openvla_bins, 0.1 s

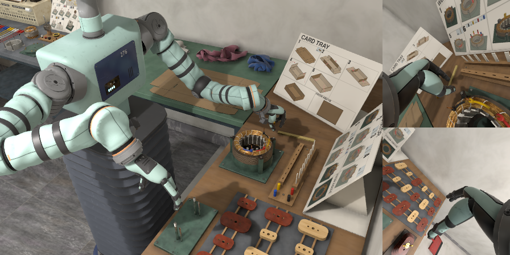R -70 150 798, 7 79 61, 85 27 -45, 81, tips 13 -10 103, 18 89 104, 3 90 105. L 315 -2 1318, 18 74 64, -88 41 -24, 7, tips 12 -26 105, 13 -55 105, 5 -37 62. Base. Camera 1765, -7 -79 -61

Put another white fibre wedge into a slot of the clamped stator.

128 128 128 128 128 128 255 128 128 128 128 128 128 128 128 128 147 131 129 130 147 144 23 128 128 128 128 128 128 128 128 128 128 128 128
